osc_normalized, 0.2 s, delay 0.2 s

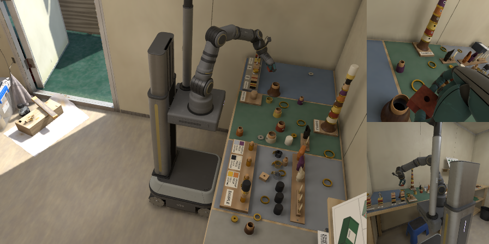R 408 284 167, 25 23 -94, 61 -79 -3, 20, tips 15 16 91, 14 61 91, 6 37 52. Base. Camera 316 -1403 1318, -18 69 -70, 97 25 1

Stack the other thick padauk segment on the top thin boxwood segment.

[0.004, 0.010, -0.005, 0.000, 0.000, 0.000, 0.87, 0.000, 0.000, 0.000, 0.000, 0.000, 0.000, 0.000, 0.000, 0.000, 0.099, 0.267, 0.001]
